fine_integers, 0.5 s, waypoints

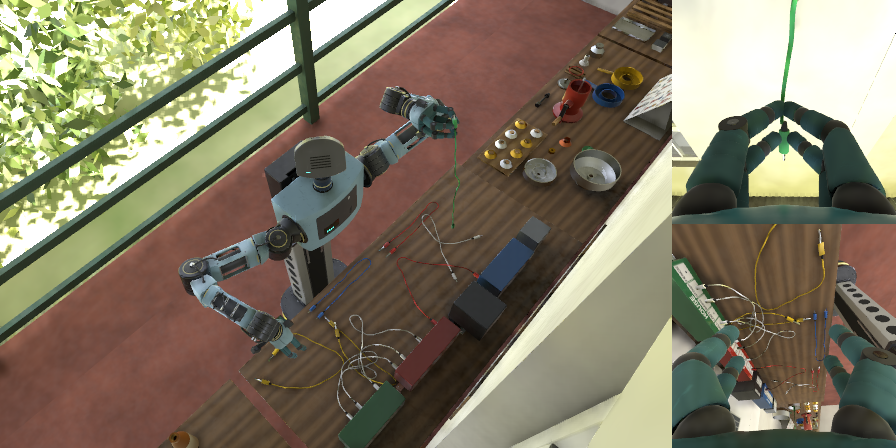R 300 -407 1138, 4 26 -96, -98 18 0, 88, tips 19 -52 131, 19 52 131, -19 52 132, -19 -52 132. L 338 265 1583, 99 0 15, 0 100 0, 0, tips 18 5 131, 19 -5 132, -19 -10 131, -19 11 131. Base. Camera 793 -608 2594, -40 35 -85, 72 70 -5
29997,-40681,113781,-18774,22444,2579,8779,1852,-5188,13107,1857,5210,13120,-1857,5219,13159,-1857,-5231,13156,33810,26489,158254,25,14221,-9,0,1813,473,13095,1857,-494,13216,-1857,-995,13059,-1857,1092,13109,0,0,0

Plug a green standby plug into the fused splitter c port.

29850,-41099,113662,-18750,22421,2600,8811,1873,-5212,13103,1857,5258,13095,-1857,5270,13092,-1857,-5227,13159,33603,25897,158418,32,14207,15,0,1821,-1386,12122,1857,2486,11332,-1857,1545,11597,-1857,-1589,11565,-3101,-11832,0
